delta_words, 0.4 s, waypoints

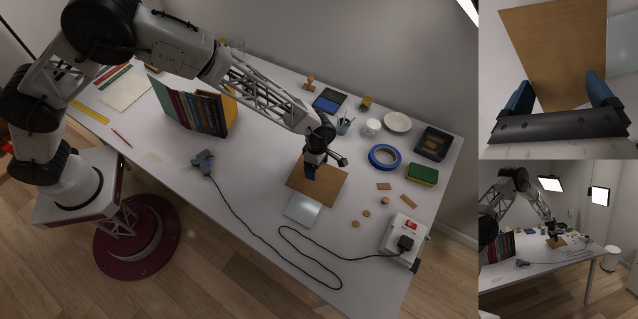R 219 849 494, 12 98 -18, -58 -8 -81, 87. Camera 903, -7 84 54, 100 8 0

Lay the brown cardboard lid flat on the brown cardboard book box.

R left 16 up 35 near 23 tipnear 8 ccw 1 tipright 9 close 1
